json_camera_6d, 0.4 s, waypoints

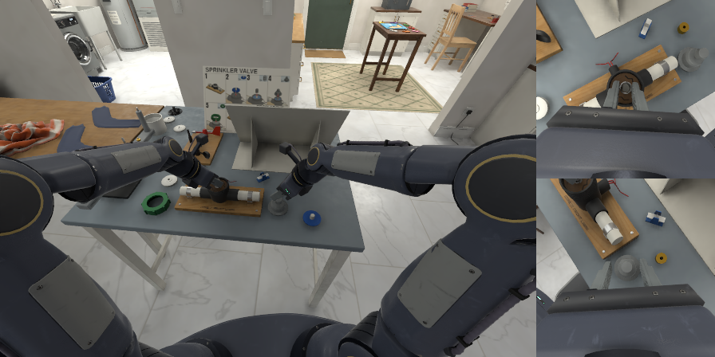R 37 39 667, -44 37 82, 57 -59 57, 50. L -171 10 691, 34 30 89, 78 45 -44, 22. Base. Head -6 46. Camera 605, 0 -70 -72
{"right": {"position": [0.037, 0.039, 0.667], "rotation": [-0.692, -0.720, -0.045, 0.575, -0.587, 0.570], "gripper": 0.050}, "left": {"position": [-0.171, 0.010, 0.691], "rotation": [0.535, -0.841, 0.080, 0.775, 0.451, -0.442], "gripper": 0.022}, "base": [0.000, 0.000, 0.000], "head": [-0.099, 0.799]}

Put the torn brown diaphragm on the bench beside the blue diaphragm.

{"right": {"position": [0.037, 0.039, 0.667], "rotation": [-0.693, -0.719, -0.044, 0.574, -0.589, 0.569], "gripper": 0.050}, "left": {"position": [-0.172, 0.004, 0.686], "rotation": [0.536, -0.840, 0.082, 0.777, 0.453, -0.436], "gripper": 0.010}, "base": [0.000, 0.000, 0.000], "head": [-0.098, 0.799]}
